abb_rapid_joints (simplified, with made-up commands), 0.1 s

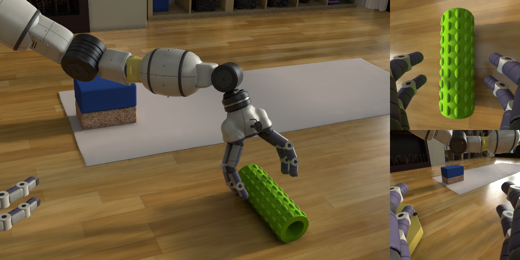R joints -3 34 -5 131 108 -57 13, 448 -119 253, 15 99 -7, 99 -16 -3, 202, tips 29 -117 235, 29 116 235, -29 116 235, -29 -116 235. L joints 80 7 -29 45 41 -66 34, 1159 184 116, 42 -33 -85, -87 -41 -27, 146, tips 29 88 235, 29 -83 235, -29 -83 234, -29 86 234. Torso joints 43. Camera 954 -978 924, -2 87 -49, 100 5 5
T_ROB_R: MoveAbsJ [-2.7,33.7,-5.2,131.2,107.6,-56.9,12.6], v10, fine, tool0;
T_ROB_R: g_MoveTo 201.7;
T_ROB_R: Set_thumb [29.5,-116.6,234.6];
T_ROB_R: Set_index [29.5,116.4,234.7];
T_ROB_R: Set_middle [-29.5,116.4,234.7];
T_ROB_R: Set_ring [-29.5,-116.4,234.7];
T_ROB_L: MoveAbsJ [79.7,6.8,-29.0,45.0,40.6,-66.1,34.2], v10, fine, tool0;
T_ROB_L: g_MoveTo 145.7;
T_ROB_L: Set_thumb [29.2,88.1,234.6];
T_ROB_L: Set_index [29.5,-83.2,234.6];
T_ROB_L: Set_middle [-29.5,-83.2,234.5];
T_ROB_L: Set_ring [-29.5,86.3,234.3];
Set_torso [42.9];

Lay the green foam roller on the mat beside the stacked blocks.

T_ROB_R: MoveAbsJ [-2.8,33.7,-5.1,131.2,107.6,-56.9,12.5], v10, fine, tool0;
T_ROB_R: Set_index [29.5,116.3,234.7];
T_ROB_R: Set_ring [-29.5,-116.3,234.7];
T_ROB_L: MoveAbsJ [79.5,5.7,-28.8,40.4,40.3,-61.9,32.0], v300, fine, tool0;
T_ROB_L: g_MoveTo 134.5;
T_ROB_L: Set_thumb [29.2,81.1,234.6];
T_ROB_L: Set_index [29.5,-78.2,234.6];
T_ROB_L: Set_middle [-29.5,-78.2,234.5];
T_ROB_L: Set_ring [-29.5,74.3,234.3];
